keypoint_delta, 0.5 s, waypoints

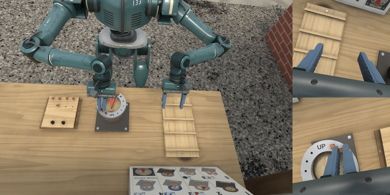R -113 738 375, -4 92 -39, -100 -5 -2, 8. L 199 724 397, 1 86 -52, -100 -1 -4, 70. Base. Camera 913, 9 85 51, 99 -11 0

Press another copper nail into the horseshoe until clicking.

R499514500493500501509500502 L500500500 B500500500
